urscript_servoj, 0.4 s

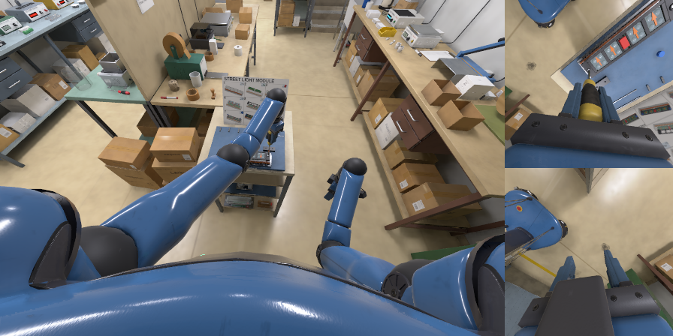R joints 17 9 101 0 -111 -73, 466 -337 99, 0 0 -100, 83 -56 0, 56. L joints -22 58 40 0 -98 -26, 677 -30 220, 1 0 -100, 75 66 1, 30. Torso joints 833. Base. Camera 98 7 845, 53 5 -84, 9 -100 0
servoj([0.3034, 0.1604, 1.7690, -0.0016, -1.9296, -1.2797]) # right
rq_move(102) # right
servoj([-0.3919, 1.0067, 0.7056, -0.0041, -1.7078, -0.4545]) # left
rq_move(175) # left
set_torso([0.833])
set_base([0.000, 0.000, 0.0000])

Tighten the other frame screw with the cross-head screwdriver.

servoj([0.3027, 0.1632, 1.7644, -0.0019, -1.9288, -1.2791]) # right
servoj([-0.3912, 0.9951, 0.7156, -0.0014, -1.6991, -1.4058]) # left
rq_move(253) # left
set_base([0.000, 0.000, -0.0002])
